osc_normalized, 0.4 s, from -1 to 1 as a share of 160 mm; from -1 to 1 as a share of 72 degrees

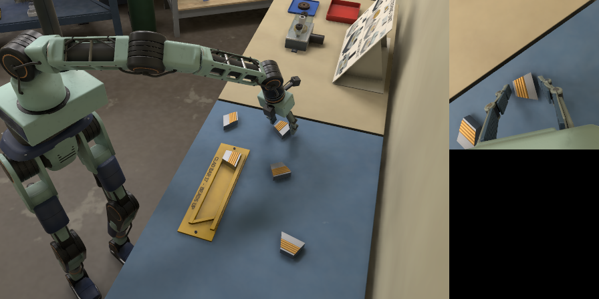R 515 548 894, -1 40 -92, 100 4 1, 70. Camera 1077 -382 1852, -47 53 -71, 74 67 1

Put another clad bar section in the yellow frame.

[0.001, 0.001, 0.005, 0.000, 0.000, 0.000, 0.42]
